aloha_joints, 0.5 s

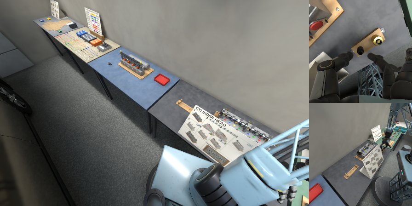R joints 36 40 -30 130 55 23 39, 289 -426 107, 0 0 -100, -87 -49 0, 42, tips 0 -34 176, 30 124 157, 0 31 178, -30 124 157. Torso joints 637. Base. Camera 8 228 938, 54 20 -82, 35 -94 0
[0.621, 0.695, -0.527, 2.270, 0.959, 0.405, 0.677, 0.27, 0.000, -0.034, 0.176, 0.030, 0.124, 0.157, 0.000, 0.031, 0.178, -0.030, 0.124, 0.157, 0.637, 0.000, 0.000, 0.000]

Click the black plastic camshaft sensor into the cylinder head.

[0.723, 0.730, -0.404, 2.266, 0.979, 0.321, 0.476, 0.27, 0.000, -0.034, 0.176, 0.030, 0.124, 0.157, 0.000, 0.031, 0.178, -0.030, 0.125, 0.157, 0.637, 0.000, 0.000, 0.000]
